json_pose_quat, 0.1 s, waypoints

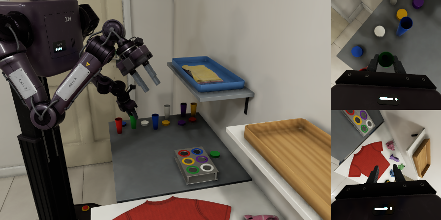R 539 -75 487, 59 2 -81, 81 3 59, 40. L 207 369 112, 14 40 -91, 94 -34 0, 41. Base. Camera 917 -860 797, -35 84 -42, 92 38 -1
{"right": {"position": [0.539, -0.075, 0.487], "rotation": [0.216, 0.660, 0.683, 0.224], "gripper": 0.040}, "left": {"position": [0.207, 0.369, 0.112], "rotation": [0.125, -0.798, -0.562, -0.176], "gripper": 0.041}, "base": [0.000, 0.000, 0.000]}

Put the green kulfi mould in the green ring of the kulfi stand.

{"right": {"position": [0.539, -0.074, 0.487], "rotation": [0.213, 0.661, 0.684, 0.222]}, "left": {"position": [0.242, 0.353, 0.121], "rotation": [0.113, -0.834, -0.509, -0.183], "gripper": 0.039}}
